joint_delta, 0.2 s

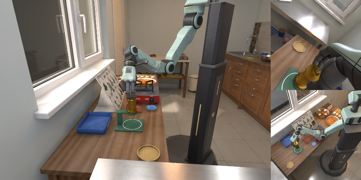R joints -80 33 86 27 -92 -40, 84 649 209, 0 1 -100, -61 79 1, 52, tips 19 21 148, 30 91 150, 8 92 150, -13 52 68. Torso joints 710. Base. Camera -546 1249 561, 66 -66 -35, -71 -71 -1

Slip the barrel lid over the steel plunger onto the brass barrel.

R500496496500509496485t501513498i499495499m500495499r500500500
